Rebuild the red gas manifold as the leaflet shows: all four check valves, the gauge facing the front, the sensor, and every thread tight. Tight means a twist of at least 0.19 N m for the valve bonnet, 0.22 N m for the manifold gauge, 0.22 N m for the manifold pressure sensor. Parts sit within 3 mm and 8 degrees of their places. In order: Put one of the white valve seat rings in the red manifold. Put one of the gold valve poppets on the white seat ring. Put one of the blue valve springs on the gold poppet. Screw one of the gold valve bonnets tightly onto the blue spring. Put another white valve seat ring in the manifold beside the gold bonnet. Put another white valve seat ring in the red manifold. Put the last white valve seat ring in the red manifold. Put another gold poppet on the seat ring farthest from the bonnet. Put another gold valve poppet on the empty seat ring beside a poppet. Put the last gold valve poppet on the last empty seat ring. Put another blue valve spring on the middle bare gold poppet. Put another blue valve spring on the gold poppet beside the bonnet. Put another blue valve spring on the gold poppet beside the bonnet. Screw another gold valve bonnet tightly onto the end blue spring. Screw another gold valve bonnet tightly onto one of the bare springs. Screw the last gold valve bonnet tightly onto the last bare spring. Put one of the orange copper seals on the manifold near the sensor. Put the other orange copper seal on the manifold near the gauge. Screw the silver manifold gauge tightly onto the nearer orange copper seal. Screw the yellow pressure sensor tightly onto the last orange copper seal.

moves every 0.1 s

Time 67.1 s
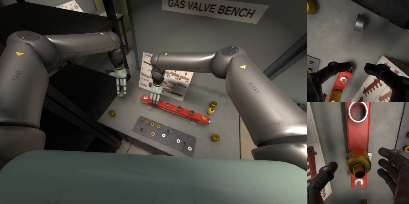C557 R510658366500600500476500403079t500451645i523546647m500547646r477546646e562554324 L448645385500600500503500600022t500521629i523397629m500481631r477398629e416545324 E502557

R499500498501443501500t500508500i500491500m500491500r500491500
R499500497501442501500t500511500i500489500m500489500r500489500
R500499497500443500500t500510500i500489500m500489500r500489500
R501499498500447500500t500511500i500489500m500489500r500489500
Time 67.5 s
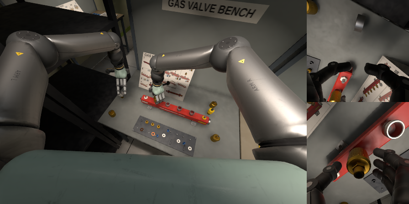C557 R509658366500600500558500419058t500461645i523535647m500536647r477535646e558547324 L449645385500600500503500600022t500521629i523397629m500481631r477398629e416545324 E502557

R500499498501467501500t500511500i500488500m500488500r500488500
R501499498501488501500t500512500i500488500m500488500r500489500
Rt500511500i500495500m500501500r500496500e500504500
R501499500500505500500t500505500i500496500r500496500
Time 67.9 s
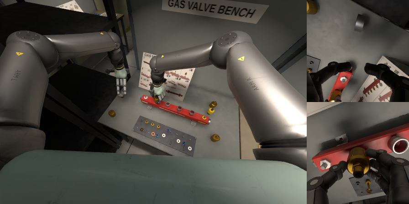C557 R509658366500600500580500440040t500472645i523523647m500530647r477523646e557545324 L448645385500600500503500600022t500521629i523397629m500481631r477398629e416545325 E502557

R501499500500525500500t500505498i500497499m500494498
R502499500500546500500t500515495i500491498m500485497r500492498
R502499499499555500500t500526489i500486495m500478494r500487495
R503498499499556499500t500528488i500486495m500478494r500487495
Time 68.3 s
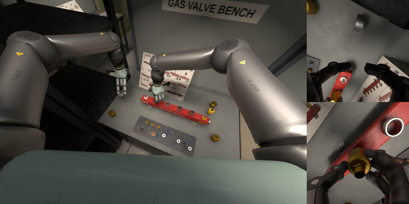C557 R510658366499600500534500406038t500474644i523521646m500530647r477517645e560550324 L449645385500600500503500600022t500521629i523397629m500481631r477398629e417545324 E502557

R503498499500557499500t500529488i500485495m500476494r500490497
R503498499500558499500r500491497e504514498
R503498498500557500500
R503498498500557500500m500476493
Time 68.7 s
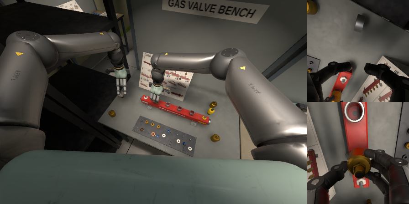C557 R510659366500600500450500413038t500475644i523520646m500530647r477516645e563557324 L449645385500600500503500600022t500521629i523397629m500481631r477398629e417545324 E502557

R503497497499556500500e502511499
R502497497499556500500e499503500
R502498496500558499500e498502500
R501497496500558499500e499501499
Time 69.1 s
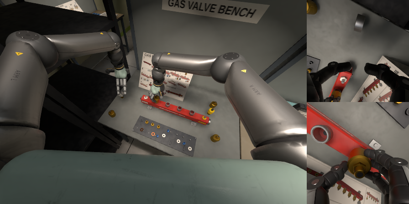C557 R511659365500600500402500482038t500475644i523520646m500530647r477516645e565560323 L449645385500600500503500600022t500521629i523397629m500481631r477398629e416545324 E502557

R501497496499556500500e498500500
R500497496499556500500e497500500
R500497496499557500500e496498501
R499497496499558500500e495498501
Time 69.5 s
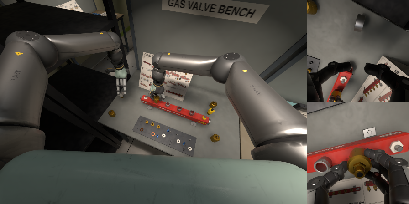C557 R511658365500600500422500563038t500475644i523520646m500530647r477516645e565559323 L448645385500600500503500600022t500521629i523397629m500481631r477398629e416544324 E502557

R499497497499557499500e495501499
R498497497499554499500e494498499
R498497497500543500500
R499497498500528500500
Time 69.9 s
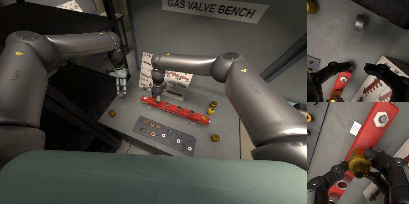C557 R510659365500600501489499599038t500475644i523520646m500530647r477516645e565560323 L448645385500600500503500600022t500521629i523397629m500481631r477398629e416545324 E502557

R499497498499514500500
hold
Rr500492498
R499497498500500501500
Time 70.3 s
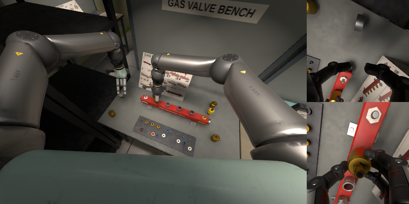C557 R510659364500600500501500600038t500475644i523520646m500530647r477516645e564561323 L448645385500600500503500600022t500521629i523397629m500481631r477398629e416545324 E502557

hold
hold
Rt500522491i500489496m500482495r500494498
R499497498499499500500t500508498i500496499m500494499r500498499
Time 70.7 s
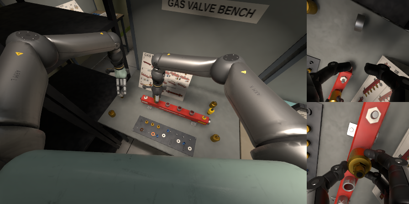C557 R510659364500600500502500600038t500474644i523520646m500530647r477516645e565561323 L448645385500600500503500600022t500521629i523397629m500481631r477398629e416545324 E502557

Rt500499500i500501500m500501500r500501500
hold
Rt500499500r500501500
R499498498500499501500i500500499m500501500
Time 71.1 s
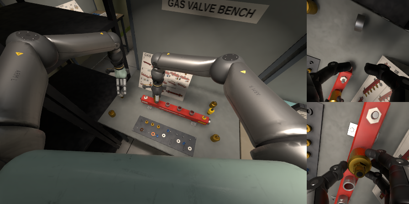C557 R510658365500600500501500600042t500472645i523522647m500532647r477518645e564560323 L448645385500600500503500600022t500521629i523397629m500481631r477398629e416545324 E502557

Rt500498500i500502500m500502500r500502500
R500499499500496500500t500493500i500509500m500506500r500510500
R501499499500476500500t500489500i500514500m500508499r500519500
R502499499501455500500t500491500m500506499r500519500e494488502
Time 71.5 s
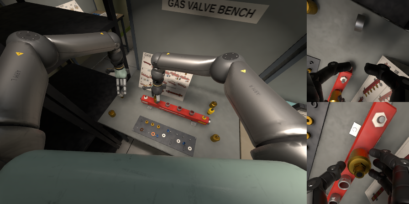C557 R510658365500600500476500597055t500465645i523532646m500538647r477531646e564560324 L448645385500600500503500600022t500521629i523397629m500481631r477398629e416545324 E502557

R502500498501446501500t500495500i500506500m500502500r500510501
R502499499500445501500m500499500r500502501
R503500499500444500500m500497500e490485501
R502499500501444501500m500497500
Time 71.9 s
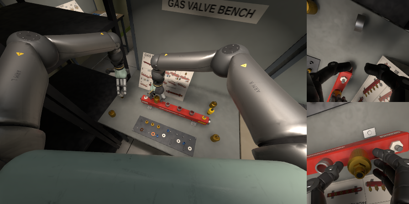C557 R510658365500600500412500547058t500463645i523536646m500538647r477537647e562553324 L448645385500600500503500600022t500521629i523397629m500481631r477398629e416545324 E502557

R501499500501444501500r500499500
R502499499500444500500e489485501
R501500499500444500500m500499500
R500499500501444501500
